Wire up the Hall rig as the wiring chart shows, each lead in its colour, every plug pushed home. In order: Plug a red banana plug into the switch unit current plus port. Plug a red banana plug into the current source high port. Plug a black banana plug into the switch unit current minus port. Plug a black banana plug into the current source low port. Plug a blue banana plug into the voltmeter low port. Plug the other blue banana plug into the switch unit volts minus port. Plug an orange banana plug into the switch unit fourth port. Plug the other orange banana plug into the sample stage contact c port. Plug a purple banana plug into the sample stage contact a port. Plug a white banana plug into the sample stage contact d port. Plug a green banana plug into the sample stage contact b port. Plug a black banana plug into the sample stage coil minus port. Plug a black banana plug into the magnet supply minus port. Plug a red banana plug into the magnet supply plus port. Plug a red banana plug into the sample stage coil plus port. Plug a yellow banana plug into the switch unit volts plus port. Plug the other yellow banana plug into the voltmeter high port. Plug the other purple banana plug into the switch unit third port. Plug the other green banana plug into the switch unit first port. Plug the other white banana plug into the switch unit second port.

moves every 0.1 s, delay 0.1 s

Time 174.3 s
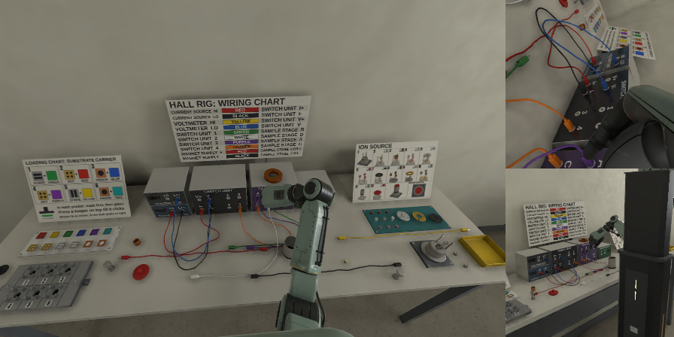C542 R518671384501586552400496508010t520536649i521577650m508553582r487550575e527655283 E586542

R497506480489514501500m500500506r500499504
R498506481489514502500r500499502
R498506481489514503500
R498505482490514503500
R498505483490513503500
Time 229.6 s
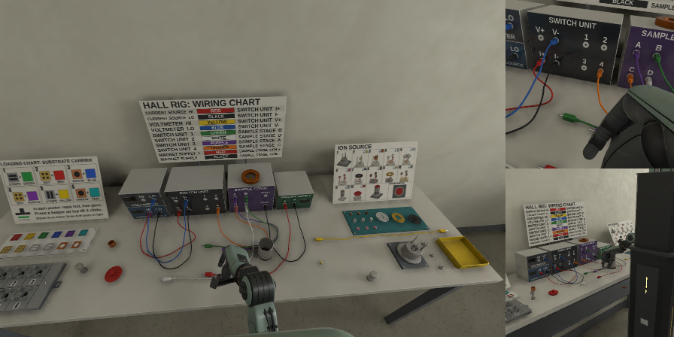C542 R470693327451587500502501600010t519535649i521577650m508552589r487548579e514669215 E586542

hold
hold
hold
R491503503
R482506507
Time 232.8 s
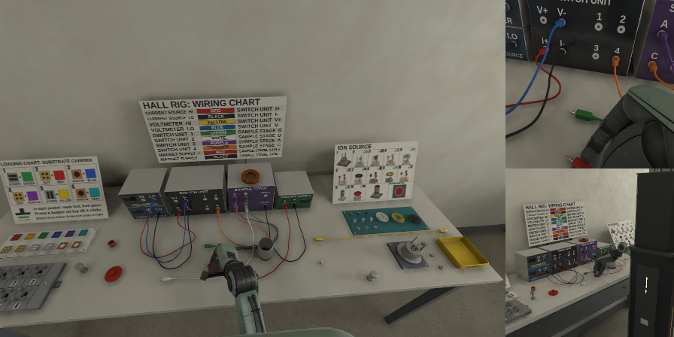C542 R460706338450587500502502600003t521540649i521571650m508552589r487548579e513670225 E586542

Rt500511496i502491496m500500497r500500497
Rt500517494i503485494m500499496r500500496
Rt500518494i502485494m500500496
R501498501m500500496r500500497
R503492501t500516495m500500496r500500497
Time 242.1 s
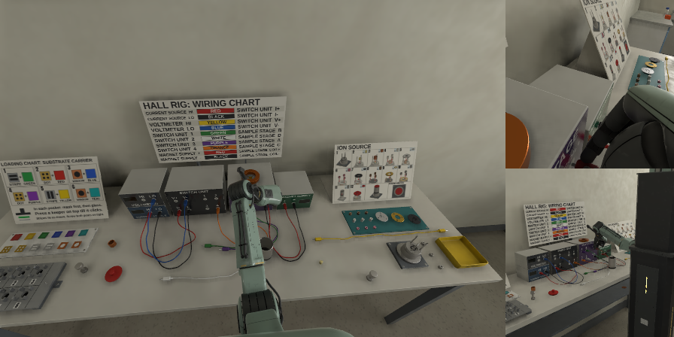C542 R515678402492589545599501515000t518544648i522569650m508554576r487552568e502654287 E586542

hold
R499501504500500500500t504518494i504481493
R500500500t501500500i500499500
R500500500t500499500i499500500
R500500500501500500500i499500500
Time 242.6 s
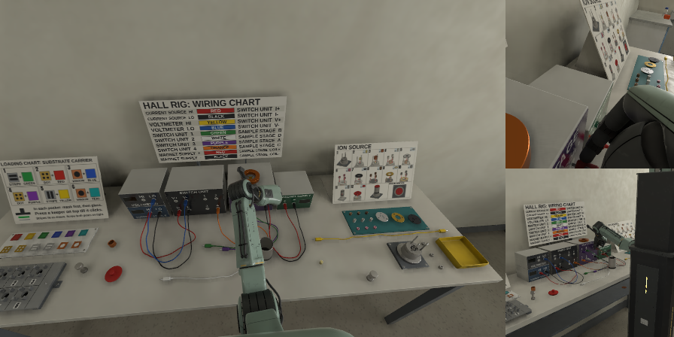C542 R515678401492589545599501515000t517543648i523570650m508554576r487552568e503654286 E586542

R500500498502502500500t501500499i500500499
R500500497504505500500i500501499
R500501496507507500500t500497499i499504499
R500502495508508500500t500497500i499505500
R500503494507507500500t500497500i500502500
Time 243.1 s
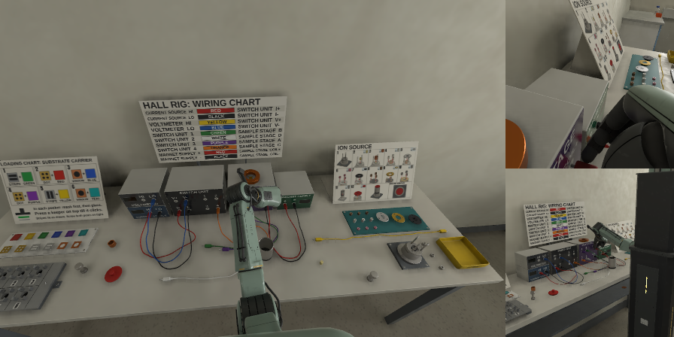C542 R515678400495586551600500509004t517540647i521572649m508554576r487552568e502655283 E586542

R500503493505505500500t501498501m500498503r500499503
Ri500500501m500499504r500499506
Rt502499501m500499509r500499506
Ri500501500m499501506r500499506
Rm499500503r500498505
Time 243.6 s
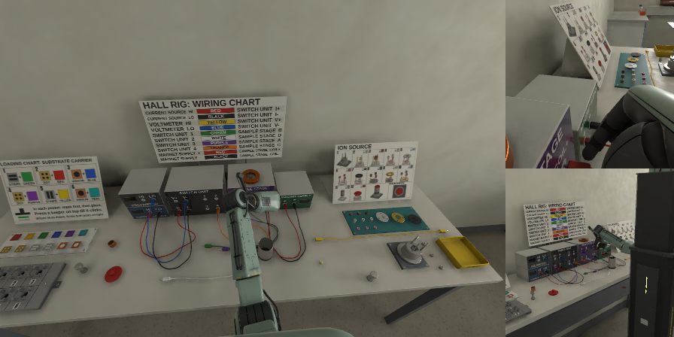C542 R515679398499582558600500501008t518537648i521576650m509553581r487551573e501657280 E586542

Rt501501500i500498500m500500506r500498505
Rt500505500i500497500
R500501499i500496500m500500504
Rt500504500i500496500
Rt500499500i500496500
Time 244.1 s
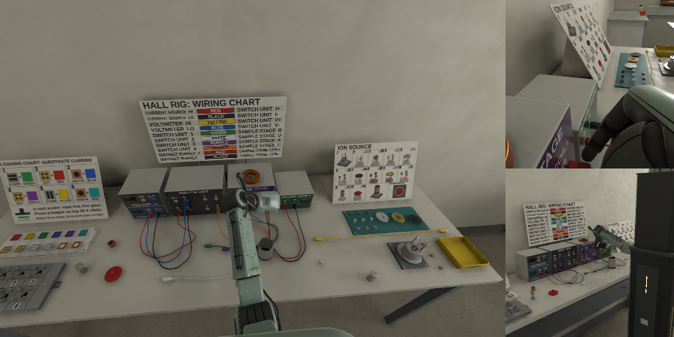C542 R515679398499582558600500501003t519540649i521572650m508553589r487548580e501657280 E586542

Ri500496500
R500500500500501500500i501495500
R499500502t501508498i501494498r500500499
R497500505499502500500t502523493i503481492m500500497r500500497
R497500505t504535485i506470484m500500496r500500496
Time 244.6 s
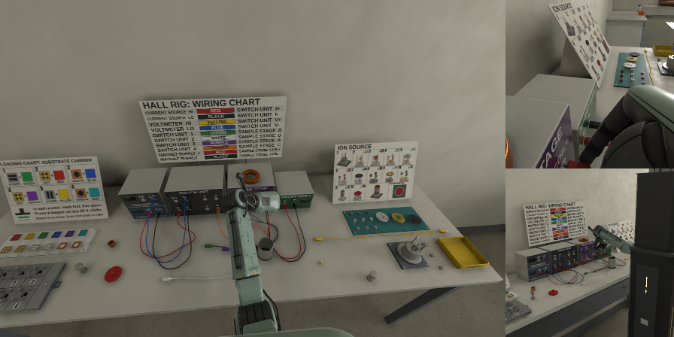C542 R515679398500582558600500500002t519539649i522568650m508553589r487548580e501657280 E586542

R497499506t506536484i507466482m500500496r500500496
R497500506i507464481m500500496r500500496
R497500507m500500496r500500497
R497500508501499500500m500500496r500500497
R497500508m500500496r500501497
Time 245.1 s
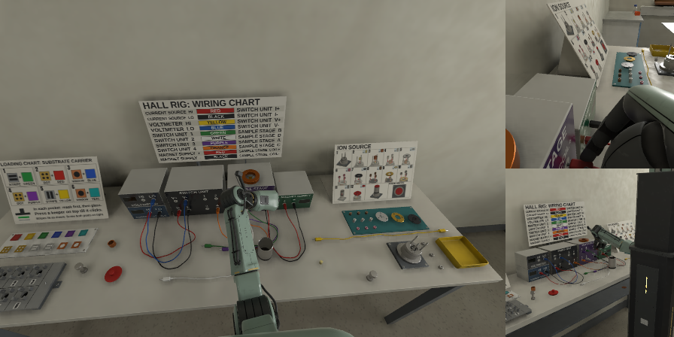C542 R514679400501582557600500498000t518544647i522568650m508553582r487548573e500655284 E586542

R497500507
R497500507i507465482m500500497r500501497
Rm500500497
hold
Rt508533485m500501498r500502499
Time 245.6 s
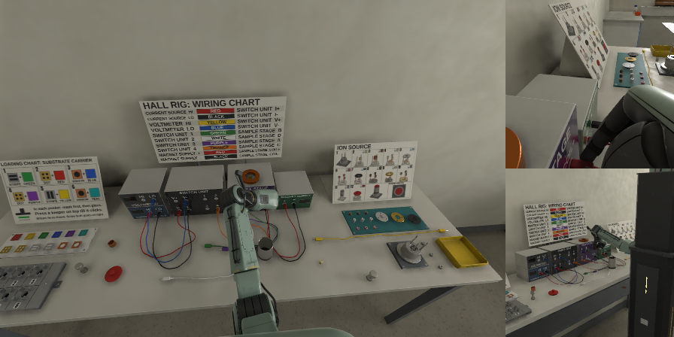C542 R514679401501582557600500498000t517544647i522569650m508553578r487550569e500655284 E586542

hold
Rt506526490i505472488r500501499
R499500503500500500500t502509497i502490497m500499500r500499500
R500500500t500499500i500500499m500499501r500498501
Ri499500500r500499501
R500499499t500499500i499500500
R501489493
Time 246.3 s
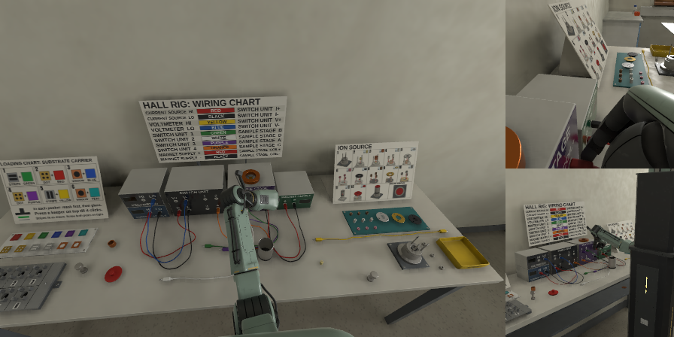C542 R514679400501582557600500498001t517542648i521571650m508553577r487550569e500655283 E586542

R503480486500499500500t500498500i500501499
R510479480500495500500t501494500i500505499m500500502r500499503
R518485476499491500500m500497505r500499507
R526494478499487500500t501496501m500499508
R530502482499484500500t501499501m500500505r500500506
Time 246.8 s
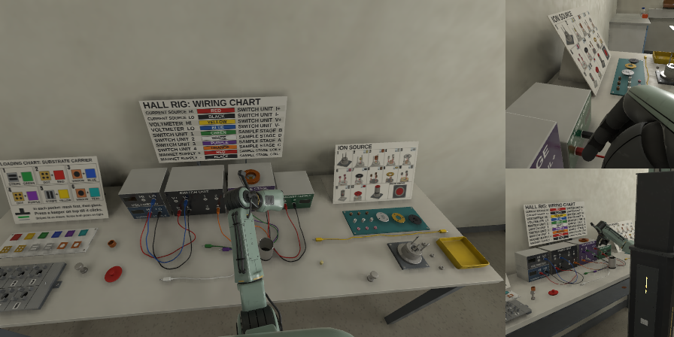C542 R519671392497583556600500505008t518537648i521575650m508552579r487549572e504659276 E586542

R531506486499482500500m500500503r500500504
R530507488500481500500m500500503r500500503
R529508489500481500500
R528507490499482500500m500500503r500500501
R528507491499482500500m500500503
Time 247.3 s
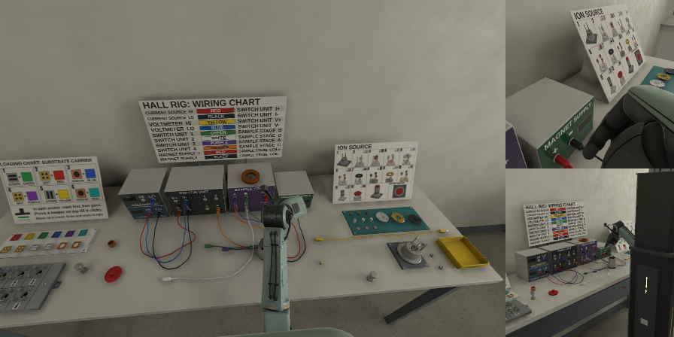C542 R534674384479584551592500539009t519536649i521577650m508551586r487549579e514665262 E586542

R527507491500481500500m500501502
R527506491500481500500
R527506491500482499500
R526506491499482499500
R526506491499482499500
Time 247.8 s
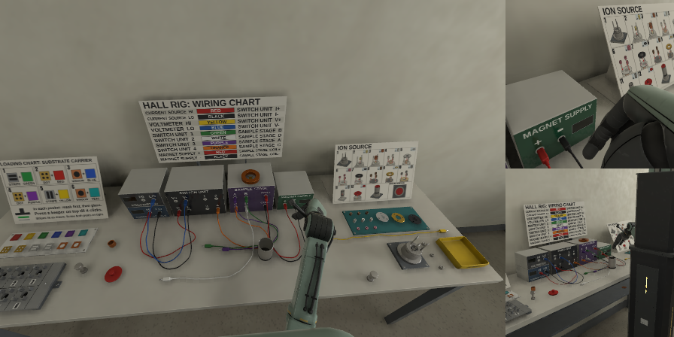C542 R549678378462584537571500571009t519536649i521577650m508552589r487549579e524665259 E586542

R526505492499481499500
R526505492499481500500
R527505491500482500500
R527505491500482499500
R527504491499481499500
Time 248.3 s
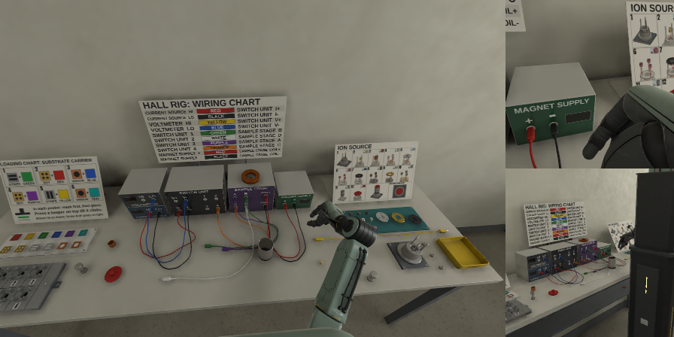C542 R563681372452585521541501591010t519536649i521577650m508552589r487549579e536661265 E586542

R527503491499481499500
R528505491499482499500
R529507491499482499500
R528512491500483499500
R525517491500485499500
